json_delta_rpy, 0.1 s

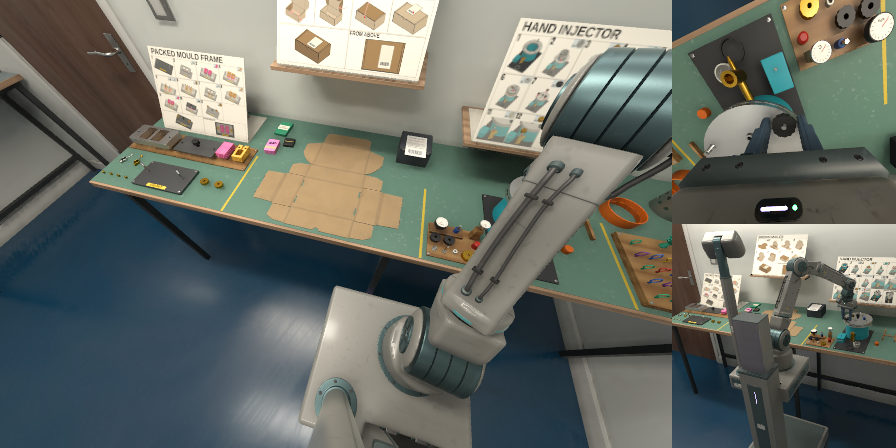R 507 -249 129, 0 1 -100, 27 96 1, 38. Base. Camera -10 168 634, 51 14 -85, 26 -97 0

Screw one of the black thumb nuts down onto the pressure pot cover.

{"arm": {"position": {"x": 0.1, "y": 0.3, "z": 13.3}, "grip": 0.41}}
